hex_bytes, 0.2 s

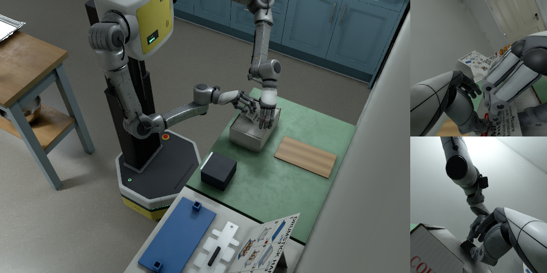R 189 1317 1194, 75 55 -38, 54 -83 -14, 20, tips 15 31 134, 25 66 135, 7 66 136, -11 67 131. L 235 1325 1131, -8 93 -37, 4 37 93, 57, tips 13 -15 134, 25 -88 135, 6 -89 135, -12 -89 132. Base. Camera 1449, -1 78 62, 100 1 0

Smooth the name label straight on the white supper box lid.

7F880481491082880DCDE80080080080080080080080080080080080080080080080080080055280080F7FF800800800800800800800800800800800800
